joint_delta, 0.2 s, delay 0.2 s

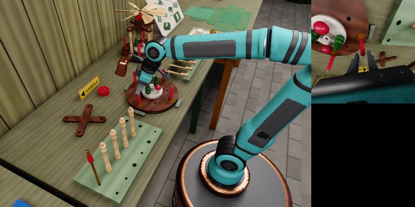R joints -20 -20 125 8 54 -19, 486 179 114, 31 23 -92, -58 81 0, 23. Camera -76 694 742, 49 -54 -68, -75 -67 0

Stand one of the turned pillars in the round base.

R432504423435623647500
